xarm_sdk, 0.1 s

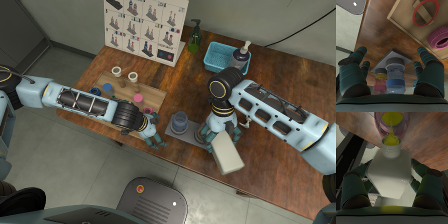R 401 -153 171, -36 -27 -89, 60 -80 0, 62, tips 19 -37 131, 19 41 131, -19 39 131, -19 -39 131. L 389 71 66, 21 -31 -93, 82 57 0, 104, tips 18 60 131, 19 -60 131, -19 -61 131, -19 60 131. Base. Camera 211 -41 711, 39 14 -91, 36 -93 1
right.set_servo_cartesian([400.9, -152.7, 171.4, 179.9, 26.9, 37.0])
right.set_gripper_position(469)
right.move_thumb(18.5, -37.1, 130.5)
right.move_index(18.6, 40.7, 131.3)
right.move_middle(-18.6, 38.5, 131.3)
right.move_ring(-18.6, -39.4, 131.0)
left.set_servo_cartesian([389.2, 70.9, 65.7, -180.0, 21.8, 124.5])
left.set_gripper_position(794)
left.move_thumb(18.4, 60.3, 130.9)
left.move_index(18.6, -60.2, 131.0)
left.move_middle(-18.6, -60.6, 131.1)
left.move_ring(-18.6, 60.3, 131.2)
base.move(0.0, 0.0, 0.0)

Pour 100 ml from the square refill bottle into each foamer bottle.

right.set_servo_cartesian([400.8, -152.6, 172.1, 179.9, 27.0, 37.0])
right.set_gripper_position(357)
right.move_thumb(18.5, -14.1, 126.4)
right.move_index(18.6, 0.7, 120.0)
right.move_middle(-18.6, 1.5, 120.5)
right.move_ring(-18.6, -0.8, 120.4)
left.set_servo_cartesian([389.1, 70.9, 65.8, -180.0, 21.8, 124.5])
left.set_gripper_position(797)
left.move_thumb(18.4, 60.6, 130.9)
left.move_index(18.6, -59.8, 131.4)
left.move_middle(-18.6, -60.8, 131.0)
left.move_ring(-18.6, 60.7, 131.1)
base.move(0.0, 0.1, 0.0)
